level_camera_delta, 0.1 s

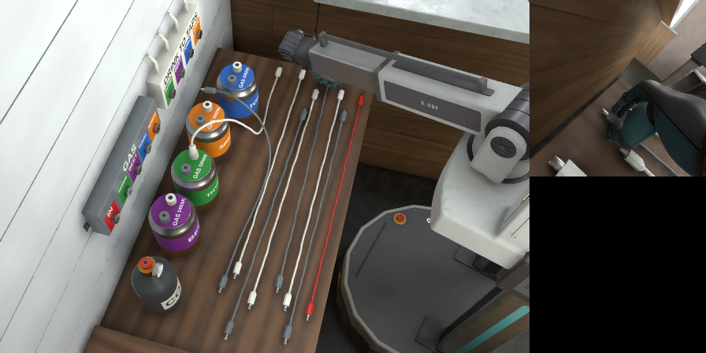R 211 1379 1136, 7 99 11, 99 -6 -9, 27, tips 15 27 121, 23 69 123, 7 68 123, -9 32 78, -18 32 70. Base. Camera 2155, 0 87 49, 100 0 0

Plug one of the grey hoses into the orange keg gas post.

R500501500500500500497t500502501i500496500m500497500r500500500l500500500 B500500500
